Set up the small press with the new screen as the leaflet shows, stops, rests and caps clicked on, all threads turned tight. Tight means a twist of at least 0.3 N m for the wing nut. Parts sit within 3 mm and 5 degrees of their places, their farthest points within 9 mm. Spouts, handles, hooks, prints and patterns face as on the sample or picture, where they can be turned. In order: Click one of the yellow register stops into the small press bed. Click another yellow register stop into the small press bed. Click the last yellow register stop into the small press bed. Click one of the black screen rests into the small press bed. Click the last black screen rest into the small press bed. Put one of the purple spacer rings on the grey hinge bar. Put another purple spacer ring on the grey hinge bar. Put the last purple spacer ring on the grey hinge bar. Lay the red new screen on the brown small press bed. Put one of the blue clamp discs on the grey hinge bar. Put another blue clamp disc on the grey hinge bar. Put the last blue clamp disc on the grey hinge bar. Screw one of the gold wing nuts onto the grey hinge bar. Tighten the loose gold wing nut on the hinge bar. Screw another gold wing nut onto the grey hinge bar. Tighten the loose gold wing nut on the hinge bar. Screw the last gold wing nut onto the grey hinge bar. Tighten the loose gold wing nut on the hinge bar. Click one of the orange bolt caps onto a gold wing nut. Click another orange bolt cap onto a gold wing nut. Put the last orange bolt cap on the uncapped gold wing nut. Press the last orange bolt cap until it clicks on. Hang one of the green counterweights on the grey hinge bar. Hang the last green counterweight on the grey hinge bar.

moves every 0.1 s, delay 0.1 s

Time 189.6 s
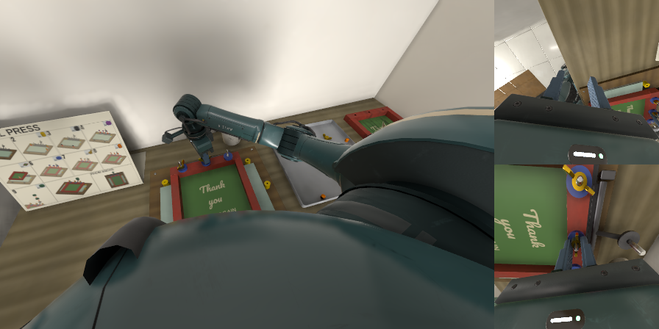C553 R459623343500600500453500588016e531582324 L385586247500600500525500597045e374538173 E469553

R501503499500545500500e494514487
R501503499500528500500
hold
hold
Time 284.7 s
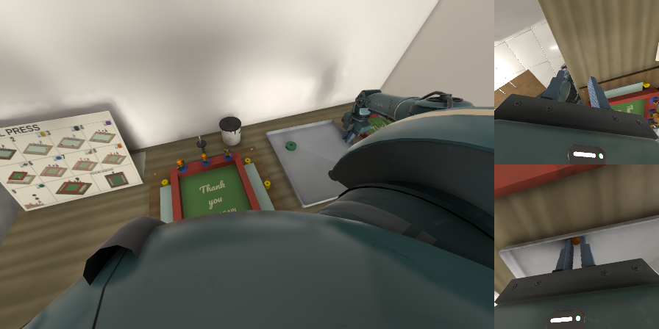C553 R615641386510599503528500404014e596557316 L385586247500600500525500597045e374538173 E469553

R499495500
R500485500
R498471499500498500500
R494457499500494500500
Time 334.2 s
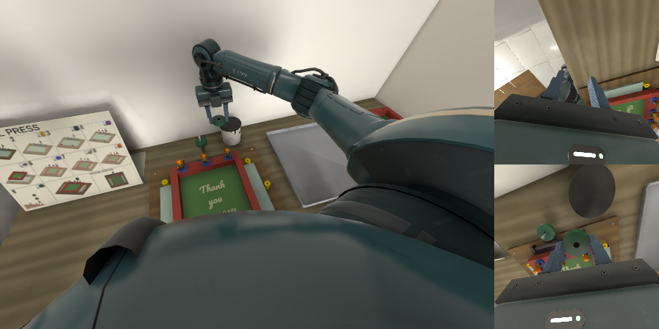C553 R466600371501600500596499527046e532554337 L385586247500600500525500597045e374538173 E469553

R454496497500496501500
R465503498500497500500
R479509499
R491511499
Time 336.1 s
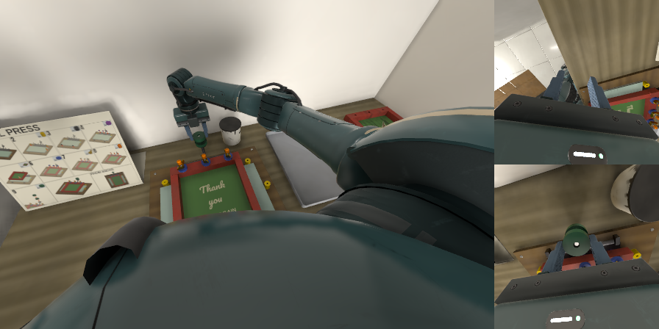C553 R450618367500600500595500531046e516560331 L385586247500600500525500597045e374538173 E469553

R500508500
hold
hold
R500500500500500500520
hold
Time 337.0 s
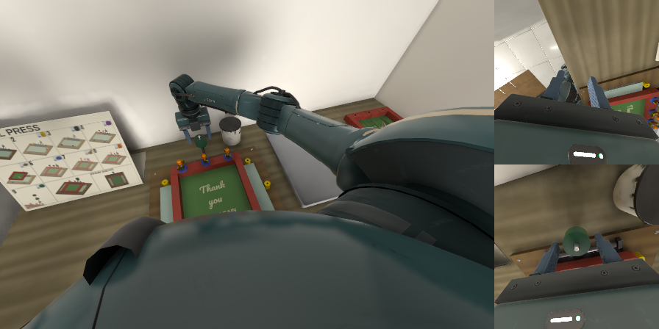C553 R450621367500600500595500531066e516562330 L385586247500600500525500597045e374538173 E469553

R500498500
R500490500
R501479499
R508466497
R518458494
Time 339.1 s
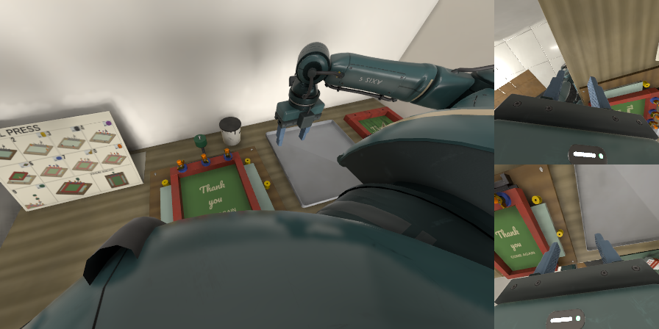C553 R533594337500600500595500531066e604542312 L385586247500600500525500597045e374538173 E469553

R505507499500500500500
hold
R500500500
hold
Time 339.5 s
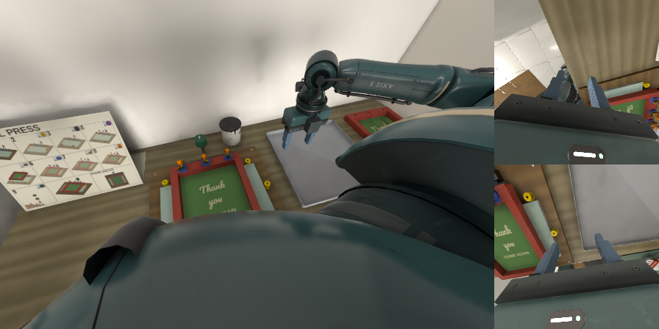C553 R536596335500600500595500531066e606540308 L385586247500600500525500597045e374538173 E469553

hold
hold
hold
hold
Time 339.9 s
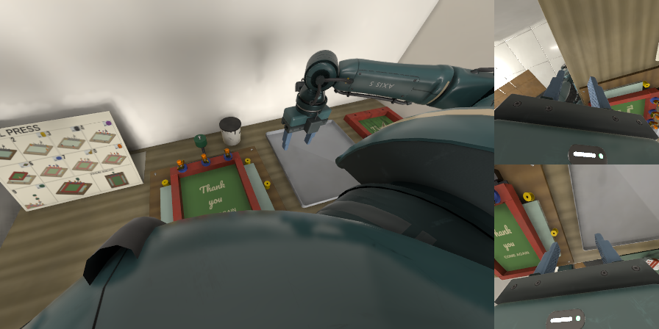C553 R536596335500600500595500531066e606540308 L385586247500600500525500597045e374538173 E469553

hold
hold
hold
hold
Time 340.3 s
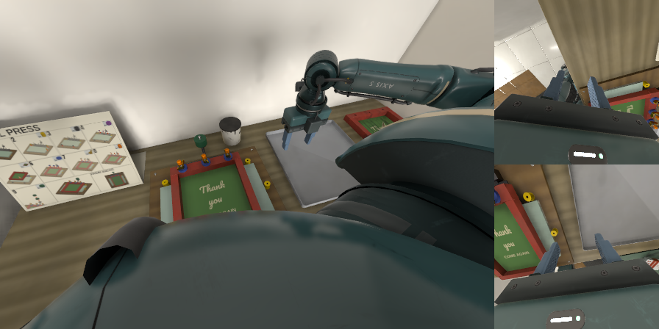C553 R536596335500600500595500531066e606540308 L385586247500600500525500597045e374538173 E469553

done
